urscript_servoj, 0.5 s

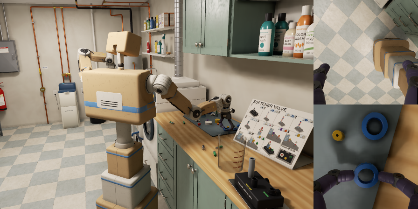R joints 37 22 29 65 -3 -99 90, 448 -574 21, 12 -8 -99, -55 -84 0, 37, tips 0 -26 130, 0 27 130. L joints 139 45 -133 108 -76 29 -126, 366 367 227, 0 0 -100, 0 -100 0, 126, tips 0 75 146, 0 -74 147. Torso joints 569. Base. Camera -1166 -889 642, 85 46 -26, 47 -88 -2
servoj([0.6431, 0.3872, 0.4980, 1.1375, -0.0455, -1.7199, 1.5714]) # right
rq_move(181) # right
set_thumb([0.000, -0.026, 0.130]) # right
set_index([0.000, 0.027, 0.130]) # right
servoj([2.4317, 0.7936, -2.3198, 1.8866, -1.3196, 0.5041, -2.2046]) # left
rq_move(0) # left
set_thumb([0.000, 0.075, 0.146]) # left
set_index([0.000, -0.074, 0.147]) # left
set_torso([0.569])
set_base([0.000, 0.000, 0.0000])

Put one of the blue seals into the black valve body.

servoj([0.4839, 0.3339, 0.5519, 1.4839, 0.0077, -1.8285, 1.6101]) # right
rq_move(211) # right
set_thumb([0.000, -0.024, 0.129]) # right
set_index([0.000, 0.023, 0.129]) # right
set_base([0.000, 0.000, 0.0006])
